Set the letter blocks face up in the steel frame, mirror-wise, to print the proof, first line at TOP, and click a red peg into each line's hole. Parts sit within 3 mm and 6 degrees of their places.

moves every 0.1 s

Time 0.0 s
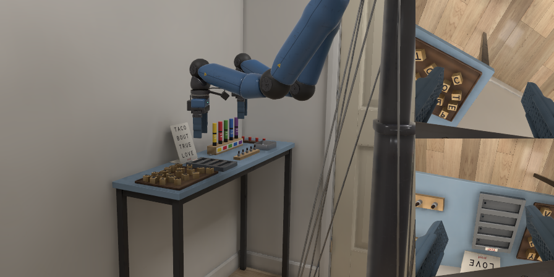C511 R537583789500600500483500401094e591547735 L494586695500600500483500401094e554535642

hold
R500499497501499501500 L500500500500498500500
R501497492502499502500 L500500500500496500500
R502492483504497504500 L500499500500491500500
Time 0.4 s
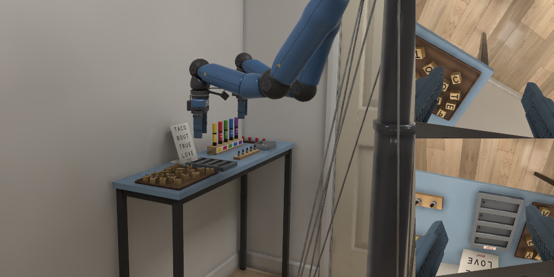C511 R537582787498600502484501401094e592548733 L494586695500600500486500401094e554535642

R504486474506495507500 L501499499500485500500
R508479464508494509500 L501500499500486500500
R512472457510493511500 L501500499500491500500
R513471459509493511500 L501499500500495500500
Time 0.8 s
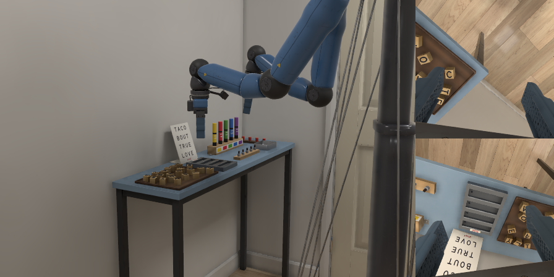C511 R541572771482597515493513401094e604551720 L494586695500600500505500400094e554535642

R513475467507494509500
R510482479504496506500 L500500500
R505489489502498503500
R502495495
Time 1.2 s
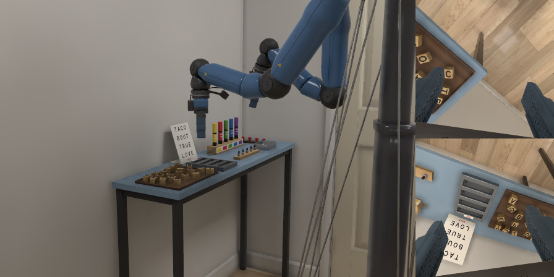C511 R545564762474595519496519402094e615552712 L494586695500600500506500400094e554535642

hold
hold
hold
hold
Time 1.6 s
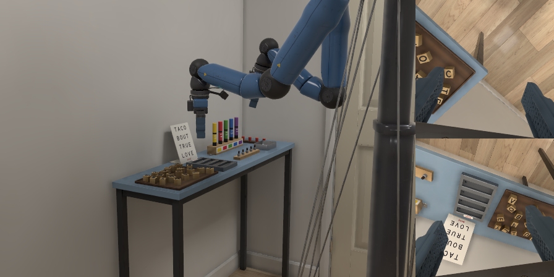C511 R545564762474595519496519402094e615552711 L494586695500600500506500400094e554535642

hold
hold
B502494499
B505485499
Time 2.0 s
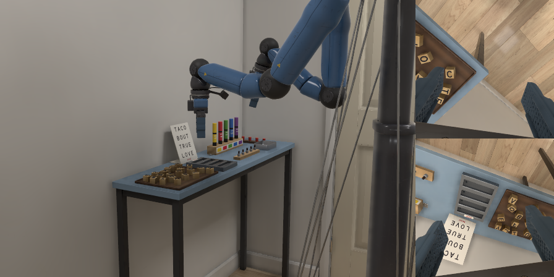C511 R545564762474595519496519402094e615552712 L494586695500600500506500400094e554535643

B509475498
B513466497
B516458496
B518451495
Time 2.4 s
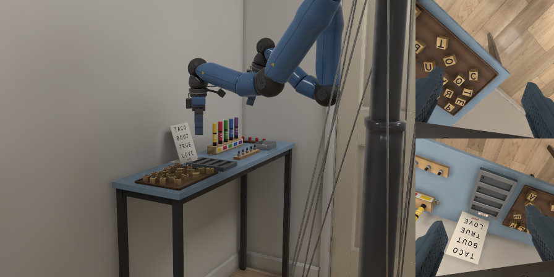C511 R543564777474595520495519402094e612552727 L492586711500600500505500400094e551535658

B520446494
B521442494
B522440495
B522438494
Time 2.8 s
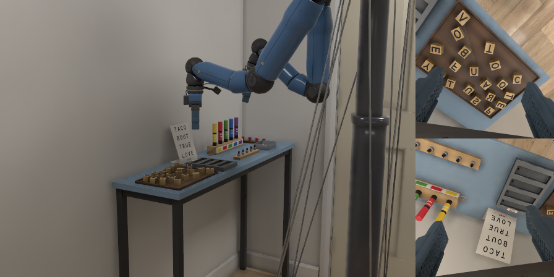C511 R540564810475595520494519402094e609552754 L488586744500600500503500400094e546535686

B522438494
B522439494
B521443495
B519448495
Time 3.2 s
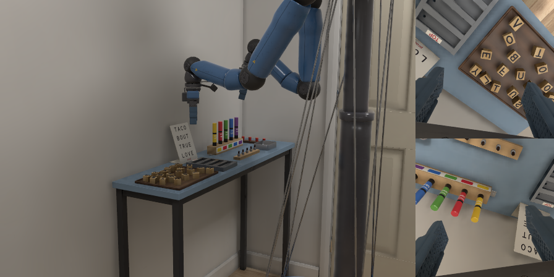C511 R538565836475595520492518402094e606552782 L485586771500600499501499400094e542535716

B517454495
B515461496
B511469497
B508478498
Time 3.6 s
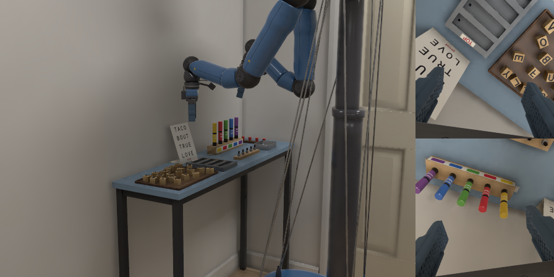C511 R537565857475595520491518402094e604552801 L483586793500600499500499400094e539535735

B505488499
hold
hold
B500500500
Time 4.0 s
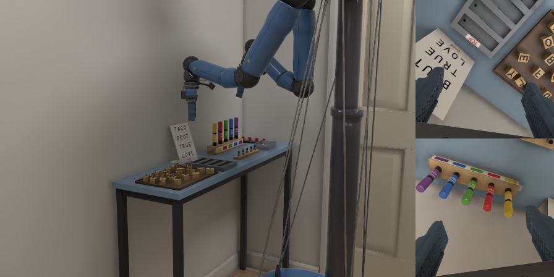C511 R537564859475595520491519402094e604552804 L482586795500600500500500400094e539535739

R500502498e500503500 L500503498e500503500
R500511502e500511500 L500511502e500511500
R500520504e500518500 L500519503e500518500
R500525502e502521499 L500524502e500521500
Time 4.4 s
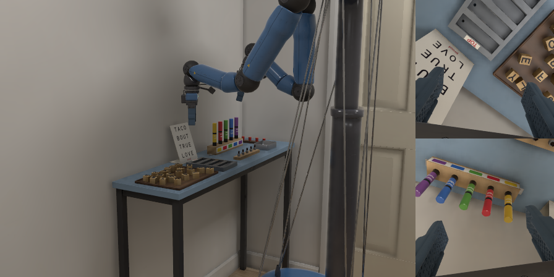C511 R537571859475595520491518402094e604556804 L482592795500600500500500400094e539539739

R500525499e503521498 L500525500e500521500
R500522498e501521499 L500522498e500521500
R501519498e500521500 L501519498e500521500
R501519499e500521500 L501519499e500521500
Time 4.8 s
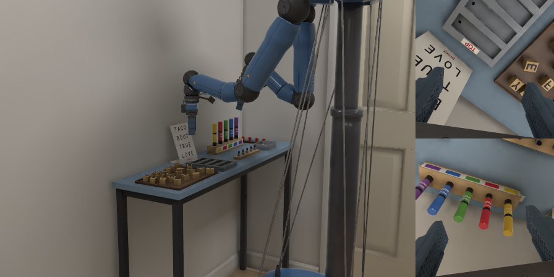C511 R537581859475595521491519402094e604565804 L482602795500600500500500400094e539549739

R500517501e498521501 L500517501e500520500
R500511501e497517503 L500510501e499516501
hold
L500500500
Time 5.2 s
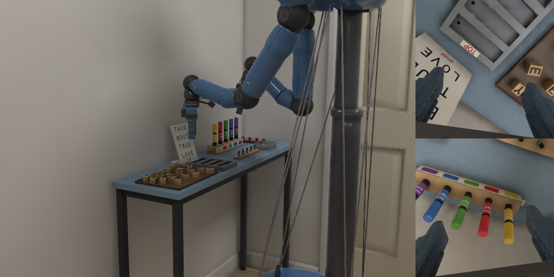C511 R537585859475595520491519402094e604572804 L482606795500600500500500400094e539556739

hold
hold
hold
L500500495500499500460
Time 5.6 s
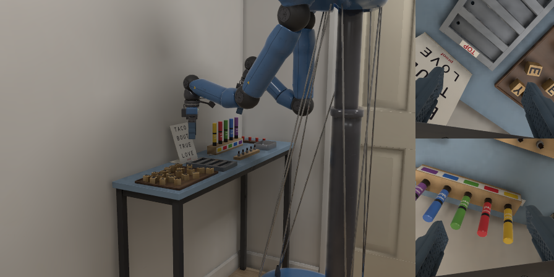C511 R537584859475595520491519402094e604572804 L482606795500600500500500400094e539555739

L499500487500497500460
L498500475500494500460
L497500462500491500500
L496502450500489500500
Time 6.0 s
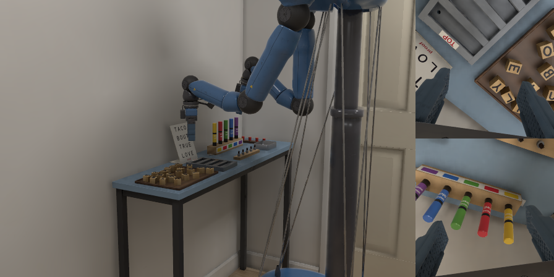C511 R537585859475595520491519402094e604572804 L482606782500600500511500401074e541559732

L495505441500487500460
L495508438500486500465
L495510438499486500500
L495514439499486500500
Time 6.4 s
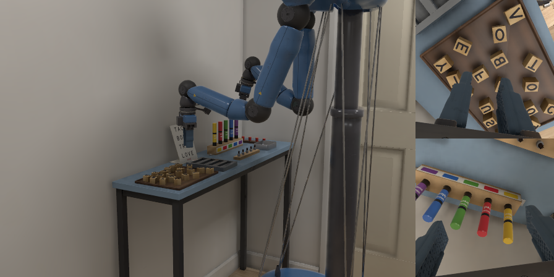C511 R537584859475595520491519402094e604572804 L480609758500600500529500404032e547566718

L495517440500486500500
L496520448500488500500
L497523459499490500500
L498527474499494500500
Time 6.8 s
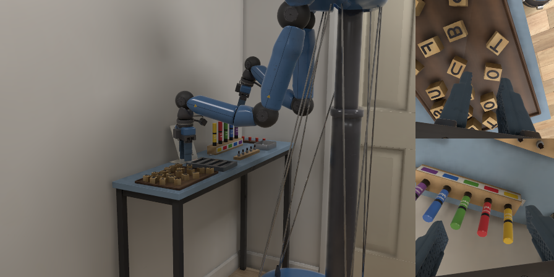C511 R537584859475595520491519402094e604572804 L478619734500600501547500412032e553569710

L499528486499497500500
L500518495
L500505499
L499499500500500501500
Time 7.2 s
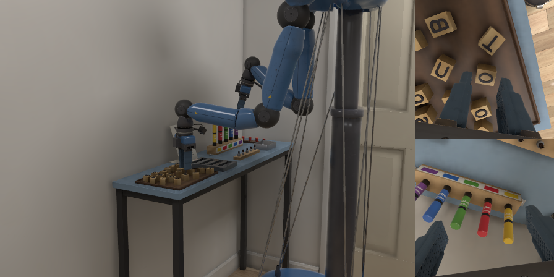C511 R537585859475595520491519402094e604572804 L478625732500600500548500413032e554569708

L500499500
L500501500
L500509499
L500517498
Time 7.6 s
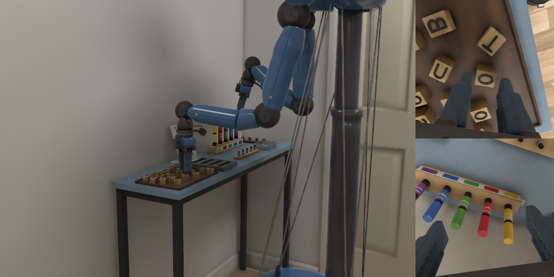C511 R537585859475595520491519402094e604572804 L478628731500600500549500413032e555569708

L500518498500499500500
L500514499
L500508500
hold
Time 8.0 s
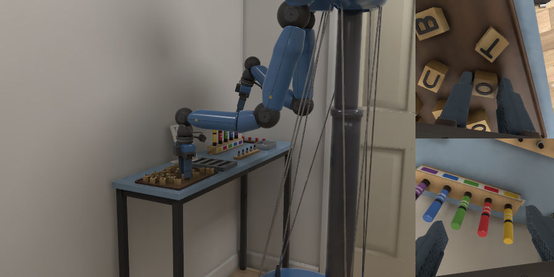C511 R537585859475595520491519402094e604572804 L478633731500600500549500413032e555569708

hold
L500499500500500500468
hold
hold
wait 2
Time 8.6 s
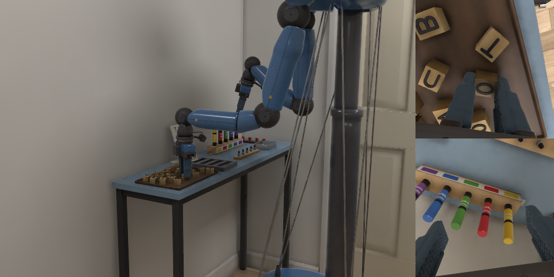C511 R537585859475595520491519402094e604572804 L478633731500600500549500413025e555569708

hold
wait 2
L500489500
L500479501
L501477505500499500500
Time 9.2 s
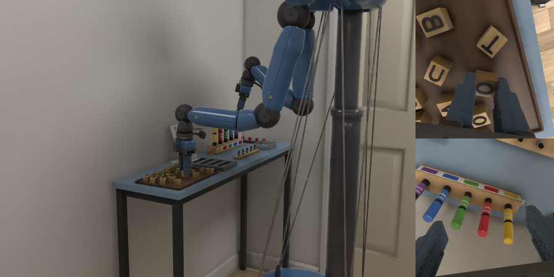C511 R537585859475595520491519402094e604572804 L478629731500600500549500413025e555569708

L502480512500497500500
L503484524500494500500
L504488535500491500500
L506492547500488499500
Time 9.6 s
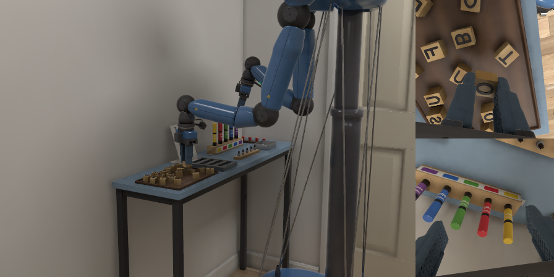C511 R537584859475595520491519402094e604572804 L479622739499600500555500417025e553568711

L507496555500486499500
L507498559501485500500
L507499559501485500500
L507500559501485500500
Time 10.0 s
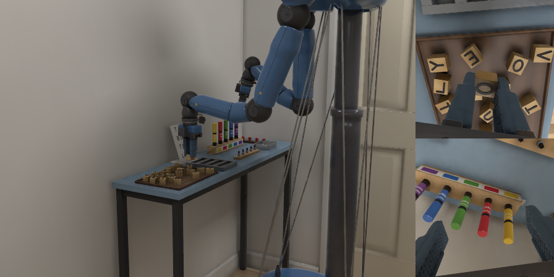C511 R537585859475595520491519402094e604572804 L482620766500600499573499432025e548565721

L507501557501485500500
L507504549501487500500
L505506539500490500500
L503508525500494500500
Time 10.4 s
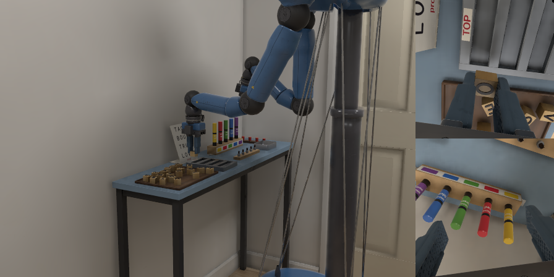C511 R537585859475595520491519402094e604572804 L484622786501600499584499446025e542559733

L501509513501497501500
L501506504501498501500
hold
L500500499
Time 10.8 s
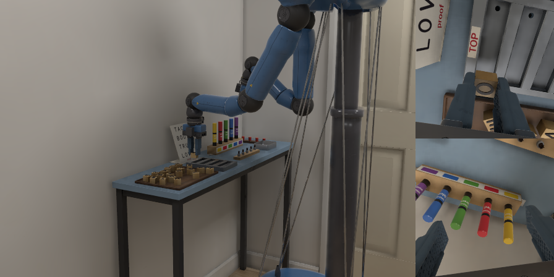C511 R537585859475595520491519402094e604572804 L485624791500600500587500451025e542558735

L500500500
L500501500
L500506500
L500511499
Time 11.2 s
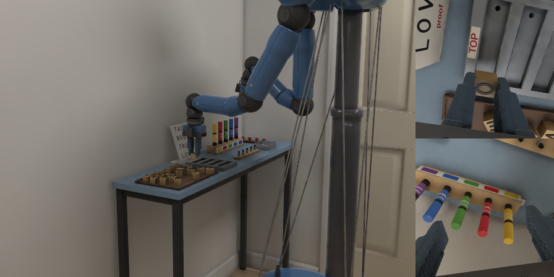C511 R537585859475595520491519402094e604572804 L485626791500600500587500451025e542558736

L500513499
L500513499
L499511499
L499508498500500500510
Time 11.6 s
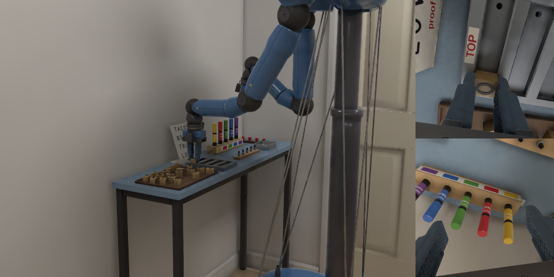C511 R537585859475595520491519402094e604572804 L485631791500600500587500451025e541558736

L499504499500500500508
hold
hold
hold
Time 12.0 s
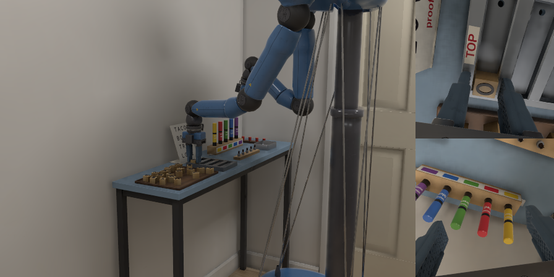C511 R537585859475595520491519402094e604572804 L484633791500600500587500451033e541558736

hold
hold
hold
L500492500
L500485499
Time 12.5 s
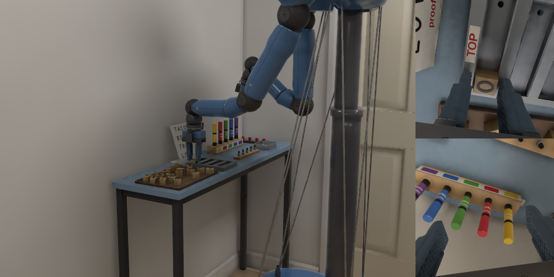C511 R537585859475595520491519402094e604572804 L484630791500600500587500451033e541558736

L499484494500499500500
L498487487500497500500
L496490476500493499500
L494492464500490499500
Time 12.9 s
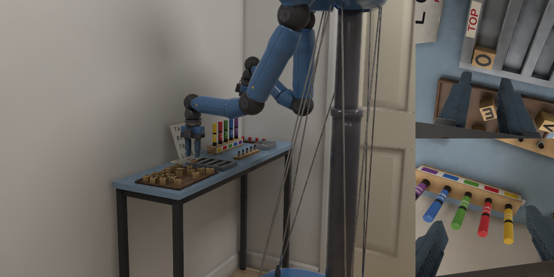C511 R537585859475595520491519402094e604572804 L483625783500600500590500457033e543560732

L491495451500487500500
L489497443500484500500
L489498439500483500500
L489499439499483500500
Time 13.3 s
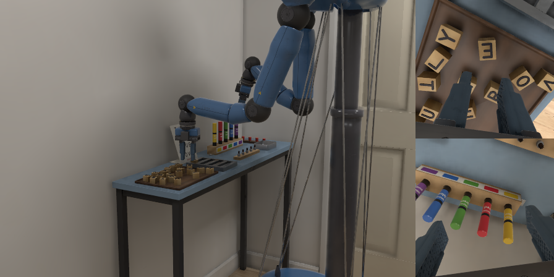C511 R537585859475595520491519402094e604572804 L479623758500600501598500480033e547566719

L489500439499483500500
L488501439499484500500
L489502439499484500500
L489502441499484500500
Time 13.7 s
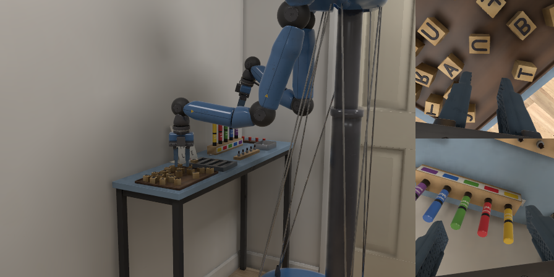C511 R537585859475595520491519402094e604572804 L474624731500600500600500505033e551568710

L490504449500486500500
L492506460500489500500
L495509474499493500500
L497509486499496501500
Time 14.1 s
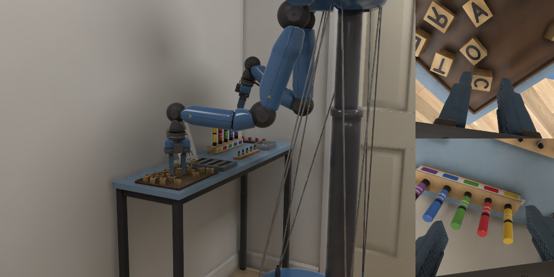C511 R537584859475595520491519402094e604572804 L471627715500600501598499520033e550568705

L498506495
hold
hold
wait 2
L500503501
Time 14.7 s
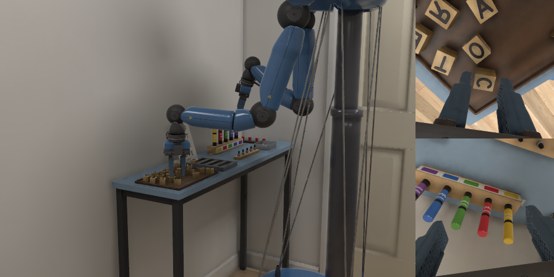C511 R537585859475595520491519402094e604572804 L471628715500600500598500520033e551568705

L500508501
L500511501
L500511500
L500507500500499500500
